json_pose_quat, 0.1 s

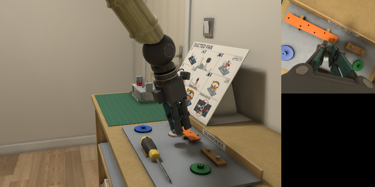R 529 -613 67, 26 -17 -95, -56 -83 0, 15. Base. Camera -169 -917 360, 82 52 -25, 53 -85 -1
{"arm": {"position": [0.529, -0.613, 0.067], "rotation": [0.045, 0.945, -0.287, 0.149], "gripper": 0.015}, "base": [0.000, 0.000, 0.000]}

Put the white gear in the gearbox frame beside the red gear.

{"arm": {"position": [0.533, -0.610, 0.071], "rotation": [0.046, 0.945, -0.286, 0.149], "gripper": 0.009}}
